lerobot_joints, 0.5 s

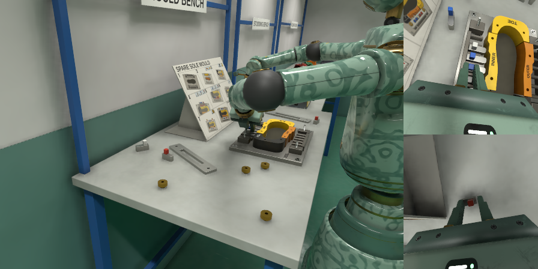R joints 100 44 -108 65 -105 69 -7, 657 -365 35, 26 4 -97, 16 -99 0, 32. L joints 92 40 -101 105 -90 44 -48, 479 36 50, 1 -67 -75, -100 0 0, 12. Torso joints 253. Base. Camera 198 1003 409, 42 -83 -37, -89 -46 3
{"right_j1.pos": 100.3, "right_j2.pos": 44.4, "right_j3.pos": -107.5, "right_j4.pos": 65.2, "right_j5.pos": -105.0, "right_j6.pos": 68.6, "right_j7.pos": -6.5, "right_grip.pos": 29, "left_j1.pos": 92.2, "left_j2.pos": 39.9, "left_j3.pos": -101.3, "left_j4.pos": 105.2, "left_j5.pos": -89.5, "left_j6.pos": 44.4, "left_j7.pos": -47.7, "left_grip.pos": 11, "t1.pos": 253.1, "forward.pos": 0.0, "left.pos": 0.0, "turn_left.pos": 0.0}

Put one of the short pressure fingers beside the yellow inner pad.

{"right_j1.pos": 100.9, "right_j2.pos": 44.6, "right_j3.pos": -107.6, "right_j4.pos": 65.7, "right_j5.pos": -105.1, "right_j6.pos": 69.1, "right_j7.pos": -6.5, "right_grip.pos": 0, "left_j1.pos": 92.6, "left_j2.pos": 40.1, "left_j3.pos": -101.1, "left_j4.pos": 105.7, "left_j5.pos": -89.5, "left_j6.pos": 44.7, "left_j7.pos": -47.4, "left_grip.pos": 24, "t1.pos": 253.1, "forward.pos": 0.0, "left.pos": 0.0, "turn_left.pos": 0.0}
